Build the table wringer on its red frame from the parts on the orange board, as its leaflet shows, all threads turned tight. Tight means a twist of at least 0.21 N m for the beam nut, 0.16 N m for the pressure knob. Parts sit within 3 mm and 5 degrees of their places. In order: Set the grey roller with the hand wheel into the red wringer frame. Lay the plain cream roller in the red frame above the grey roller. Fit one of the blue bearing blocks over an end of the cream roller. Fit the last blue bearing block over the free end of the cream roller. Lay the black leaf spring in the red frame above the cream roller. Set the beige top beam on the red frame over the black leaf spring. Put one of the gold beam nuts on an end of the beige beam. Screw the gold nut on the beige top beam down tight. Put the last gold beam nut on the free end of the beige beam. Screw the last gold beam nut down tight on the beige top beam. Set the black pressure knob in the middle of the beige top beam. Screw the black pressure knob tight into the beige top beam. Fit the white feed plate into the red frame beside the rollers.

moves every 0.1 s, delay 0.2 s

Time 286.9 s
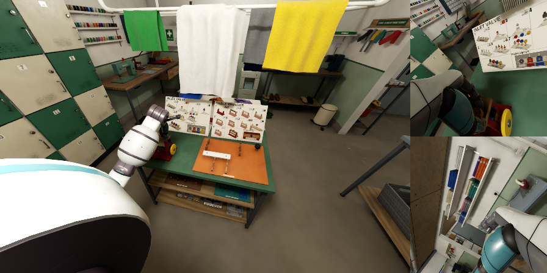C539 R661587209525485596597497475119t521486652i530630654m506630655e532633104 L436642422500600500542500409021t521463654i530422655m506421655e398638307 E537539

L498499499500555499500i499510497m500507498
L498498500500554498500t499484495i500512497m501507498e469473502
L498498500500553498500
L498498501499552499500i500511497e486472521
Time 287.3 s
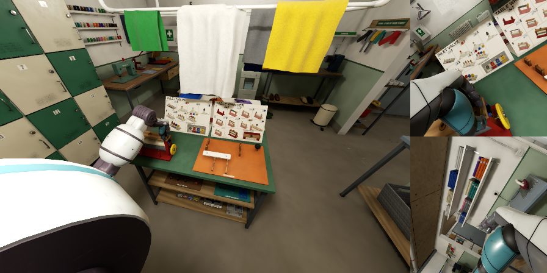C539 R661587209524485596597497475119t521486652i530630654m506630655e532632104 L436643422498600500465499406018t523460652i530422654m505422654e379626303 E537539

L498498501499553499500t498485495i499509497
L499498501499554499500t498487497i499508498m500505498
L499498501499554499500t498488497i499507498e507468542
L499498502499553499500t498491497i500505498m500504498
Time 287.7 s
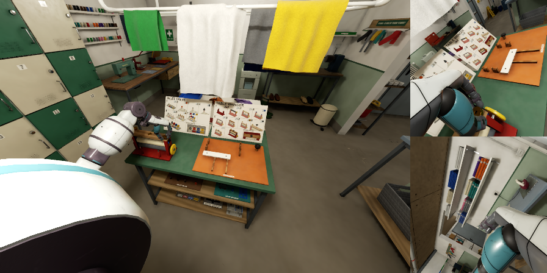C539 R661587208524485596597497475119t521486652i530630654m506630655e532632104 L435642421498600500415498447018t523461653i530423654m506423654e375617310 E537539

L499498502499545499500t500496499i500502500m500501500
L499497502499534500500t500499499i500499500m500499500
L500496501499512500500t500500499
L501496500499491500500i500499500m501499500
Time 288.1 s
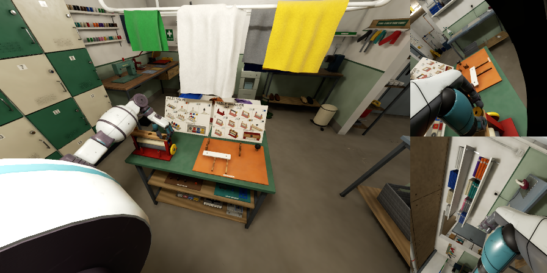C539 R661587209525485596597497475119t521486652i530630654m506630655e532633104 L434643422499600501403499523019t523462653i530422654m505423654e380604329 E537539

L501498499499473500500t499500500m500498500
L501499499500463500500t500501500i500498500m500496500
L500499499501465500500t500503500i500496500m500495500
L500499499501473500500t501503500
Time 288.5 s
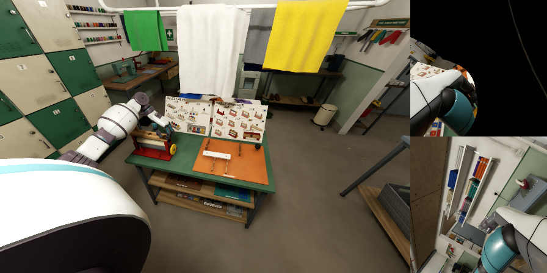C539 R661587208524485596597497475119t521486652i530630654m506630655e532632104 L435642422499600499400499505023t522464653i530421655m506421654e377607322 E537539

L501500500501485500500t500503500i500498500m500497500
L501501501i500499500
Lt499501500
Li500499500
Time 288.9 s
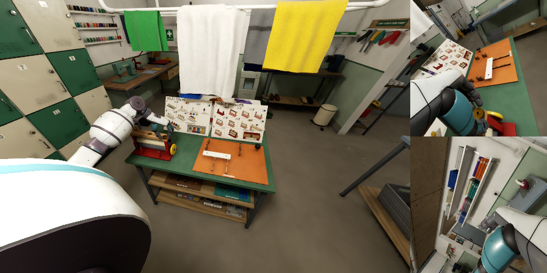C539 R661587209524485596597497475119t521486652i530630654m506630655e532632104 L435641422499600500404499473030t523467653i530417655m506417654e374611317 E537539

L500500499500499499500
L500500499500491500500
L501500499500480500500
L501500500500467500500e499519477
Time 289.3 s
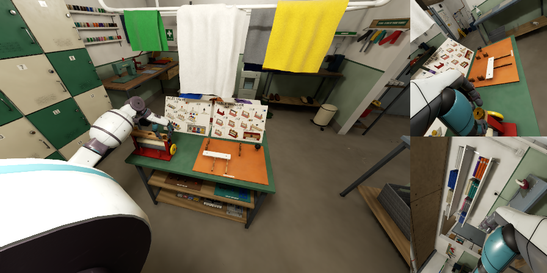C539 R661587209525485596597497475119t521486652i530630654m506630655e532632104 L435641422499600500404499472032t522468653i530416655m506416654e374611316 E537539

L501501500501456500500
L501501500501451500500e506526474
L501499500501450500500
L502499501501449501500e520527490
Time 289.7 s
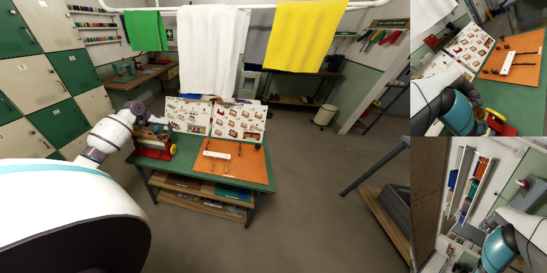C539 R661587209525485596597497475119t521486652i530630654m506630655e532632104 L435642422499600499431499427032t522468653i530416655m506416654e375620305 E537539

L502501501501449501500i500501500m500501500
L502501501501449501500t499496500i500505500m500505500
L501500501501450502500
L501501501501458502500i500505500m500505500
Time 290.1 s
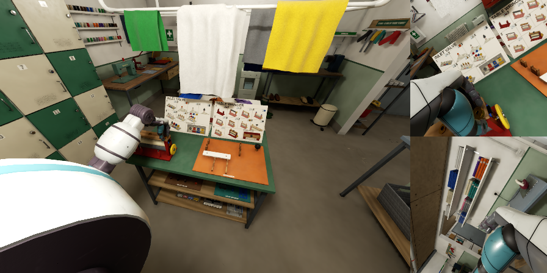C539 R661587208525485596597497475119t521486652i530630654m506630655e532632104 L435642422501600499497499400031t522468653i530416655m506416654e385631304 E537539

L501502501500470502500t500497500i500501500m500504500
L501502500500493502500t500497500i500499500
L500501500500516502500m501500500
L499500498499536501500t501493498i500507498m501503498
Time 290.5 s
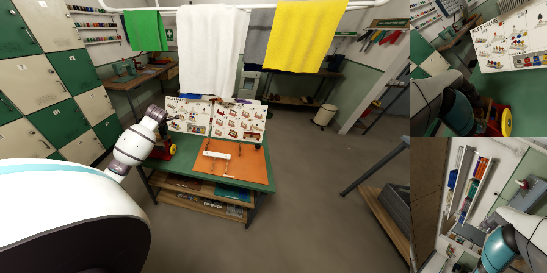C539 R661587208525485596597497475119t521486652i530630654m506630655e532633104 L435642422501600500545500411023t521464653i530421655m505421655e394635308 E537539

L498500498499549500500t502483495i499514496m501507497
L499500499500554499500t502478493i499517495m500510496
L499499499500553499500t501481494i499515495m500509497
L499499499500552498500i500514496
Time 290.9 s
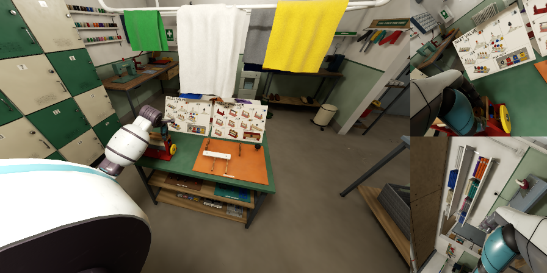C539 R661587208524485596597497475119t521486652i530630654m506630655e532632104 L436642422498600499495499400019t523461652i530422654m506422654e380627303 E537539

L498499500499551498500t500483494i500512496e483473513
L498498500499550498500t500484495i500511497m501507498
L499498500499550499500t500486496i499509497m501506498
L499498501499551499500t500487496i499508498e504472536
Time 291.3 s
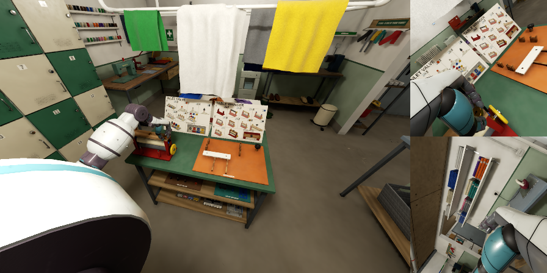C539 R661587208524485596597497475119t521486652i530630654m506630655e532632104 L435643421498600500429499430017t522461652i531424654m505423654e372616308 E537539

L499498501499552499500t500488497i499507498m501505498
L499498501499551499500t500491498i499505499m500504499
L499498501499543500500t500497499i500502499m500501499
L499498501499531500500t500499500i500499500m500499500
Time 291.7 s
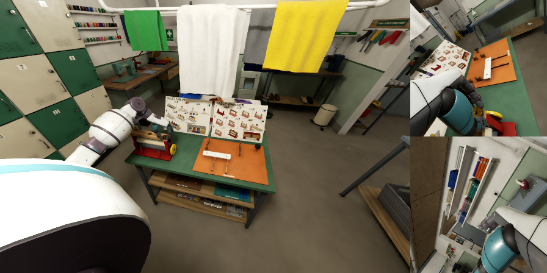C539 R661587208525485596597497475119t521486652i530630654m506630655e532633104 L435642421499600501400499495018t522462653i530424654m506423654e375605323 E537539

L500497501499507500500t499500500
L501496500499484500500t499500500i500499500m500499500e496509489
L501497499500466500500t499500499m500498500e496530472
L501499499500456500500t500502499i500498499m500496500e495537463
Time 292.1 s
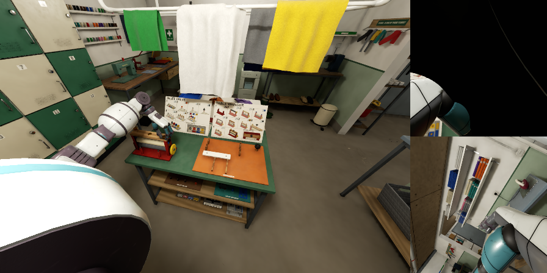C539 R661587208525485596597497475119t521486652i530630654m506630655e532632104 L434642422499600500403499524022t523464653i531422655m506422654e377602327 E537539

L501501499500450500500t500503499i500496499m500495500
L501500500501449500500t500503500i500496500e493529460
L501500500501449500500m500497500
L501500500501449500500i500498501e506529470
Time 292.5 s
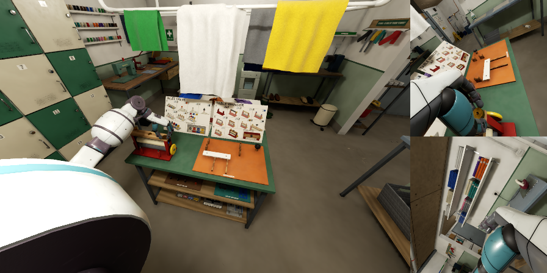C539 R661587208524485596597497475119t521486652i530630654m506630655e532632104 L435641421499600499405498470026t522466652i531420654m506419654e375613316 E537539

L501500500502448501500
L502501500502448501500i499499500
L502501501501448501500t500499501i499501500m500502500e527527496
L502501501501446501500t500496501i499504500m500505500
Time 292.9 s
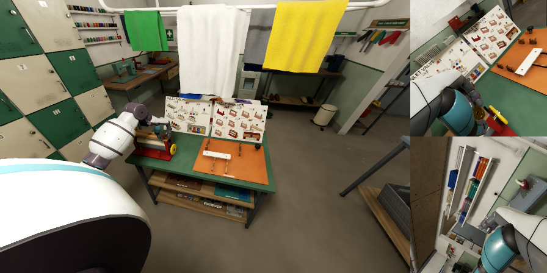C539 R661587209525485596597497475119t521486652i530630654m506630655e532633104 L435641422499600499450499413032t522468653i531417654m506416654e377624304 E537539

L502501502501447501500
L502502501501456502500t500495500i500505500m500505500
L501502501500471502500t500496499i500502500m500501500
L500501500500495502500t500489497i500507498m500503499
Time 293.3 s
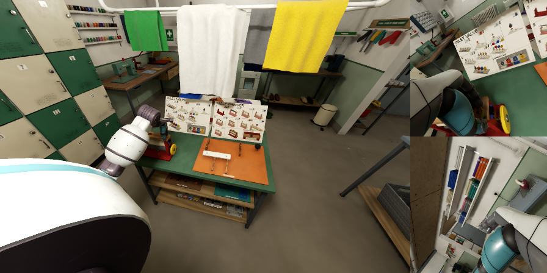C539 R661587209525485596597497475119t521486652i530630654m506630655e532633105 L435642422501600500531500405025t522465654i530420655m506420654e394636307 E537539

L500501499500519502500t501484495i500510497m500504498
L499501499499539501500t501487496i500508497
L498500499499551500500t501485496i500509497m501504498
L498499499500556500500t500484495i499510497m501505498
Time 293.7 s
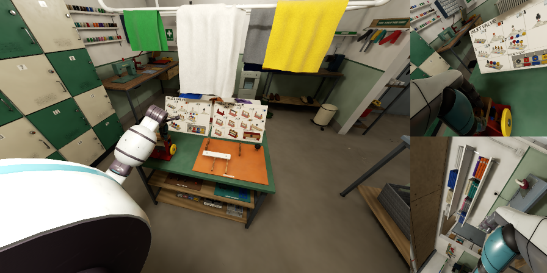C539 R661587208525485596597497475119t521486652i530630654m506630655e532632104 L436642422499600500535501406019t522461653i530422654m505422654e393636306 E537539

L498499499500555499500t500482494i499512496m501507498
L498499500499554498500e474471508
L498499500499553498500t500483495
L498499501499552498500
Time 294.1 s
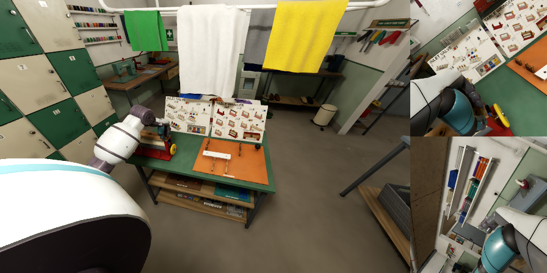C539 R661587209524485596597497475119t521486652i530630654m506630655e532632104 L436643421497600500454499411018t523460652i530422654m506422654e375622304 E537539

L499499501499552499500e500472532
L499499501499552499500t499484495i500510497m500506498
L499499501499552499500t499485495m500505498
L499498501499548499500t499492498i500505499m500503499
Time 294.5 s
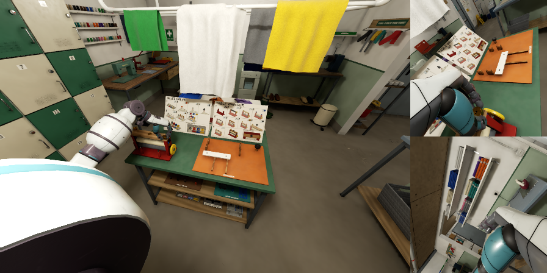C539 R661587208524485596597497475119t521486652i530630654m506630655e532632104 L435642421498600500409498458017t523460653i530423654m506422654e373613312 E537539

L500498502499539500500t500499500i499500500m501500500
L500498501499523500500t500501500i499499500m501499500
L501496500499501500500i499499500
L501496500499482500500i500499500m500499500
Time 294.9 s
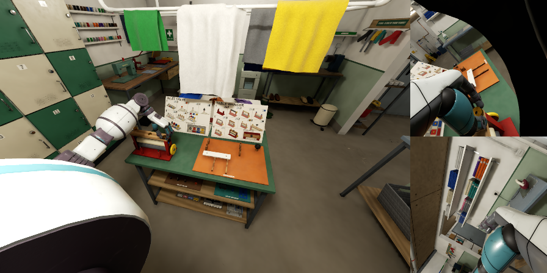C539 R661587208525485596597497475119t521486652i530630654m506630655e532633104 L434642421499600501403499523018t524461653i530423654m505423654e378603327 E537539

L500497500500467500500t499500500i500499500m500498500
L500499499501463500500t499502499i500495500m500495500
L500500499501469500500m500496500
L501500500501480499500
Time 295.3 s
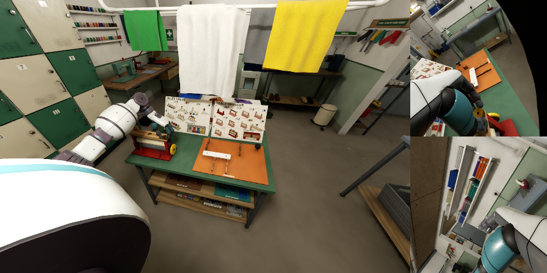C539 R661587208524485596597497475119t521486652i530630654m506630655e532632104 L435641422499600499400499497023t523464653i530421654m506420654e374606321 E537539

L501500500500490499500t499502500i500499500m500499500
Lt499502501m500499500
Lt499502501
L500500500501501500500i500499500m500499500
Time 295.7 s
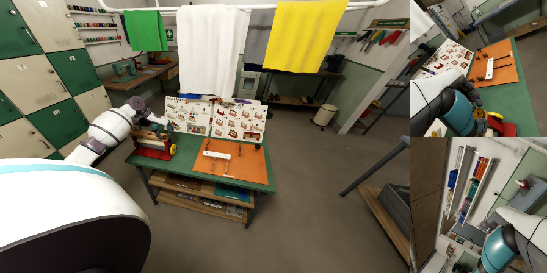C539 R661587208524485596597497475119t521486652i530630654m506630655e532632104 L435641421499600499404499472029t523466652i530417654m506417654e372609316 E537539

L500500500t499501500
hold
L500500500500495500500
L500500500500486500500
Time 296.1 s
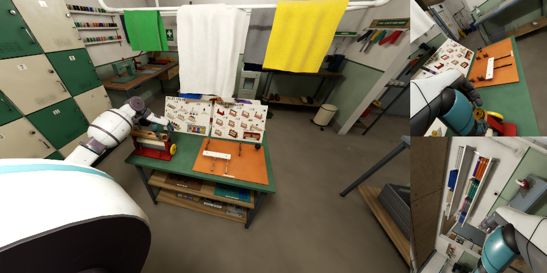C539 R661587208525485596597497475119t521486652i530630654m506630655e532632104 L435641421499600500404499473032t522468653i530416654m506416654e372609316 E537539

L501501500500474500500e498515481
L501501499500462500500
L501500499500455500500e502523474
L501500500501453500500
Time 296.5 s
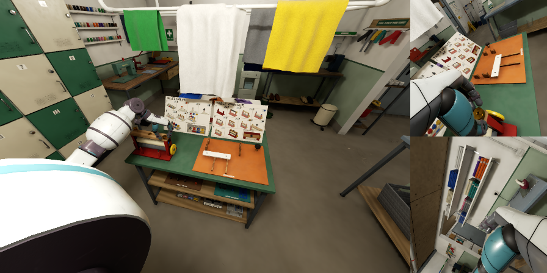C539 R661587208524485596597497475119t521486652i530630654m506630655e532632104 L435641421499600500411499454033t521468653i530416654m506416654e371612312 E537539

L502500501501452501500e513526485
L502501501501450501500
L502500501501449501500t500497500m500502500
L501500501501449501500t500495500i500503500m500505500
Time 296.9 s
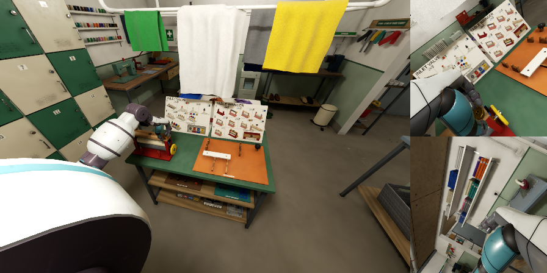C539 R661587209525485596597497475119t521486652i530630654m506630655e532633105 L435642422500600499458499409033t521468653i530416654m506416654e374621304 E537539

L501501501501452502500
L501502501501461502500t500496500m500505500
L501502501500477502500t500496500i500503500
L501502500500500502500i500503500
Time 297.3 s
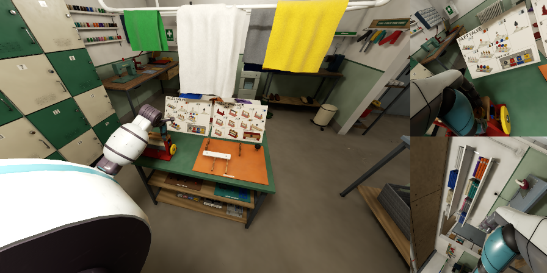C539 R661587208525485596597497475119t521486652i530630654m506630655e532633104 L435642422501600500535500406025t522464653i530418654m506420654e389632308 E537539

L500501500500522501500t500501500m500500499
L499501499499541501500i500503501m500500499
L498500498499551500500t500491498i500503499m500503499
L498499498500554499500t501480494i500510497m500507498
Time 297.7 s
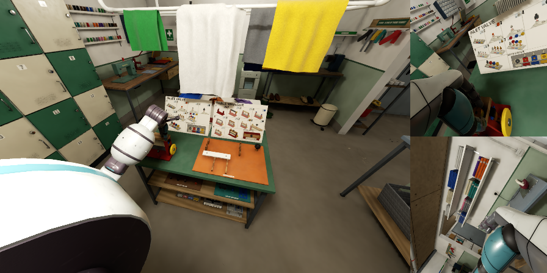C539 R661587208525485596597497475119t521486652i530630654m506630655e532632104 L436642422499600500534500406022t522463653i530420654m506421655e387631307 E537539

L499499499500553498500t502474491i500514494m500509497
L499499500500551498500t501479493i500513495e480473506
L499499500499550498500t501482495i499512497m501507498
L499498500499550498500t501483495i499510497e495475524
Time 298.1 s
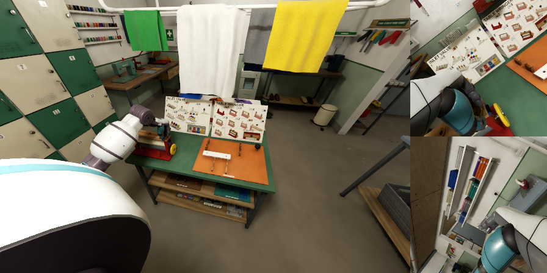C539 R661587208524485596597497475119t521486652i530630654m506630655e532632104 L435643421497600500453499412017t522460653i530422654m505423654e371617304 E537539

L499498501499550499500t501484495m501506498
L500499501499549499500t500486496i500508498
L500498501499548499500t500487496i500506498m501505498
L500498500499547499500t500491498i500504499m501503499
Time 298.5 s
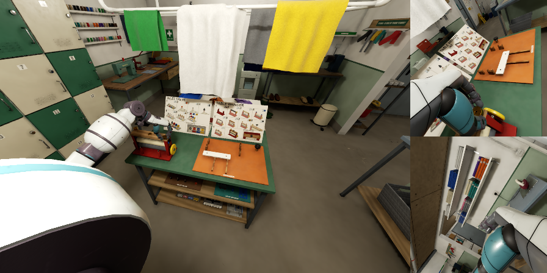C539 R661587208525485596597497475119t521486652i530630654m506630655e532632104 L435643421498600500410498456018t522460653i530422654m505423654e370610312 E537539

L500498500499540500500t500497499i500501499m500501499
L500498500498529500500t500499500i499500500m500499500
L501496500499507500500t500500499i500499500
L501495500499484500500m500499500e496509489
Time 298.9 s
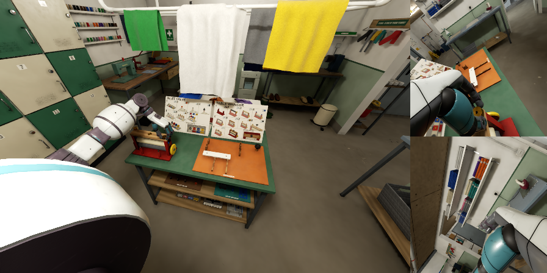C539 R661587208525485596597497475119t521486652i530630654m506630655e532632104 L434643421499600501402499518019t523462653i530422654m506423654e375600326 E537539

L501497498500465500500t499500499i500499500m500498500e494530471
L501500498500454500500t500501500i500497500m500496500e493538461
L501501499500449500500t500504500i500495500m500495500
L501499500501449500500t499505500m500496500
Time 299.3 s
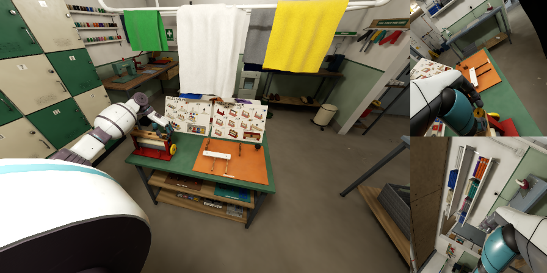C539 R661587208524485596597497475119t521486652i530630654m506630655e532632104 L435641422499600500400499504023t522464653i530420654m506422654e375604324 E537539

L501500500502449500500t499504500e497527464
L501501500502450500500
L502500500502450500500e511528479
L502500501502449500500
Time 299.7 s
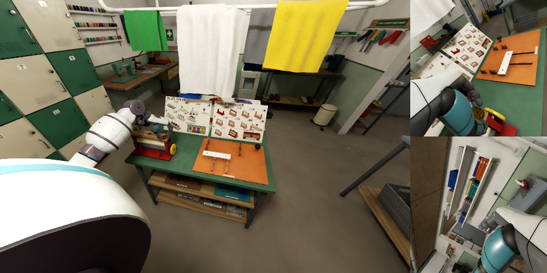C539 R661587209524485596597497475119t521486652i530630654m506630655e532632104 L435642421499600499429498430032t522468653i530416654m506416654e373618306 E537539

L502501501501448501500t500498500m500501500
L501500502501446501500t500495500i500503500m500504500e534525507
L502502501501447501500
L502503501501456501500t500496500m500504500
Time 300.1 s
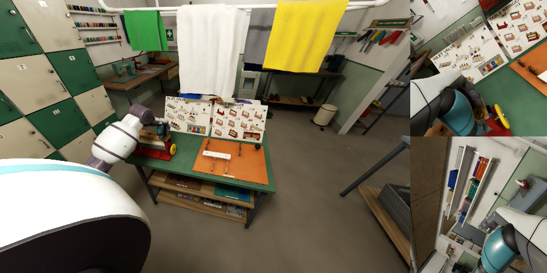C539 R661587208525485596597497475119t521486652i530630654m506630655e532632104 L435641422500600499495499400032t522468653i530416654m506417654e382629304 E537539

L502503501500471502500t500497500i500503500m500504500
L501501500500495502500t500497500i500503500
L500501499500519502500t500502500m500499500
L498501499499539501500i500503500
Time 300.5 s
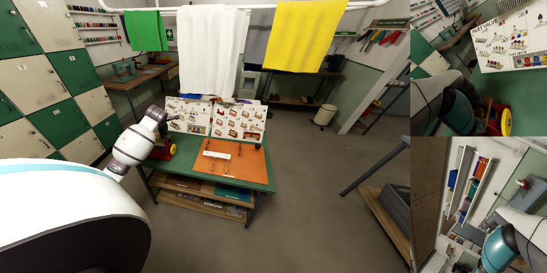C539 R661587209525485596597497475119t521486652i530630654m506630655e532633104 L435642422501600500545500411024t522463653i530419654m506421654e392634308 E537539

L499500498499551500500t500493498m500502499
L499499499500554499500t501480495i499510497m501507498
L499499499500553499500t503470490i499517494m501511496
L499499500500551499500t502474491
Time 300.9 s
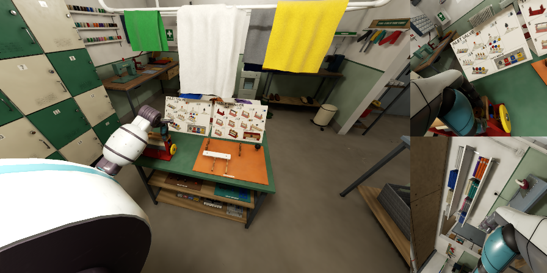C539 R661587209524485596597497475119t521486652i530630654m506630655e532632104 L436643422498600499500499400023t522464653i530421654m506420654e382628304 E537539

L499499500499550498500t502477492i499515495m500509497e485473515
L499498500499550498500t501479493i499514495
L499498501499550498500t501481494i500512496m500508498
L499498501499550499500t500483495i500511497m501506498
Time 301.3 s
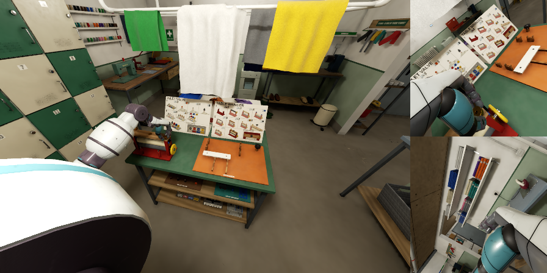C539 R661587209524485596597497475119t521486652i530630654m506630655e532632104 L435643421497600500433498426017t522460652i530422654m506422654e371616306 E537539

L500498501499549499500t500485495i500509497e513475541
L500498501499548500500t500489497i500507498m501504499
L500498501498541500500t500496499i500502499m500501499
L500498500498531500500t500499500i500499500m499500500
